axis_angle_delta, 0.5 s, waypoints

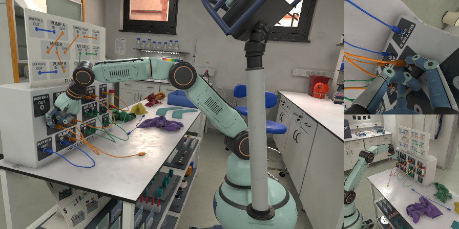R 672 241 153, 52 0 -85, 85 0 52, 29, tips 0 28 101, 18 9 146, -17 9 146. Base. Camera 10 928 455, 27 -93 -25, -95 -29 8

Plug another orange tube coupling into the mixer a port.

position: -0.4 0.1 1.3; gripper: 1.8; thumb: 0.0 -4.8 4.4; index: 0.3 0.4 0.0; middle: -0.4 0.2 0.1
base: 0.0 0.0 0.0
